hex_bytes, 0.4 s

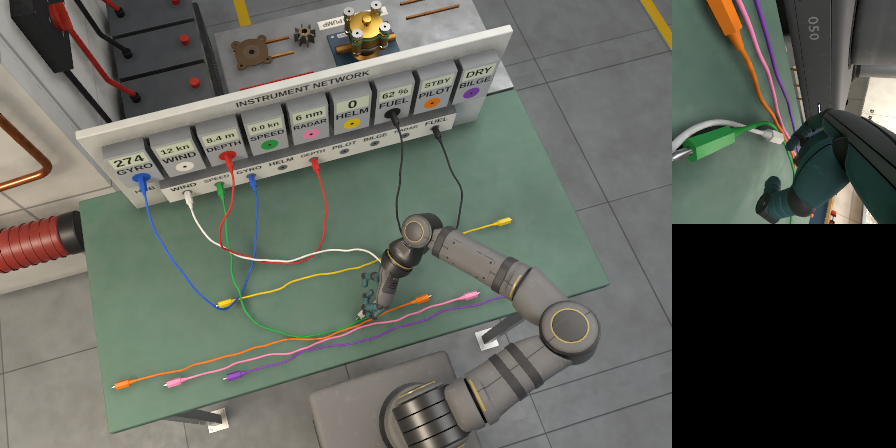R 44 1153 288, -64 76 9, -1 11 -99, 22, tips 14 16 91, 14 63 91, 5 37 63. Base. Camera 1181, -1 93 37, 100 1 0

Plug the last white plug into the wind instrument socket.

82E93C83C6F085D64AD357FF8418008037BF801800800800800800800
